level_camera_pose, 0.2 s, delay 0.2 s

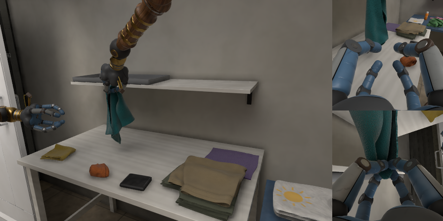R -278 166 1101, -34 66 66, -84 -53 10, 6, tips 0 -10 177, 11 2 178, -3 16 178, -21 -1 179. L -550 305 1077, 99 12 0, 9 -70 -71, 44, tips 0 32 179, 32 0 179, 0 -32 179, -31 0 179. Base. Camera 545, -1 25 97, 100 3 0
R431542525466566566416447510006t500500500i500500500m500500500r500500500 L362576519599512500509430429044t500500500i500500500m500500500r500500500 B500500500

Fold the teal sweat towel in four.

R431542525466566566416447509000t500512493i479499486m503480487r524501486
